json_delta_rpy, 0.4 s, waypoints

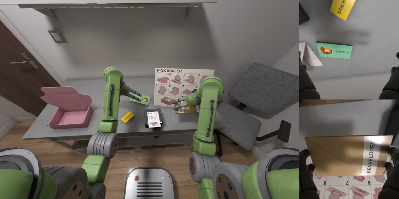R 485 -242 162, 34 0 -94, 0 100 0, 126, tips 18 -88 137, 18 88 137, -18 89 137, -18 -88 137. L 583 163 141, 33 -4 -94, 18 98 2, 126, tips 19 99 128, 18 -103 129, -18 -101 129, -18 103 129. Base. Head 0 50. Camera 110 0 671, 64 0 -77, 0 -100 0

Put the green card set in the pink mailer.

{"right": {"position": {"x": -0.5, "y": -0.1, "z": 0.1}, "rotation": {"roll": 0.1, "pitch": 0.0, "yaw": 0.0}, "thumb": {"thumb_x": 0.0, "thumb_y": 13.9, "thumb_z": 6.5}, "index": {"index_x": 0.0, "index_y": -19.1, "index_z": 8.1}, "middle": {"middle_x": 0.0, "middle_y": -22.2, "middle_z": 9.1}, "ring": {"ring_x": 0.0, "ring_y": 23.9, "ring_z": 9.8}}, "left": {"position": {"x": 67.0, "y": -65.8, "z": -37.0}, "rotation": {"roll": 1.1, "pitch": 7.6, "yaw": -5.8}, "thumb": {"thumb_x": 0.0, "thumb_y": 1.5, "thumb_z": -1.4}, "index": {"index_x": 0.0, "index_y": 0.8, "index_z": -0.4}, "middle": {"middle_x": 0.0, "middle_y": -0.8, "middle_z": -1.0}, "ring": {"ring_x": 0.0, "ring_y": -0.8, "ring_z": -0.3}}}
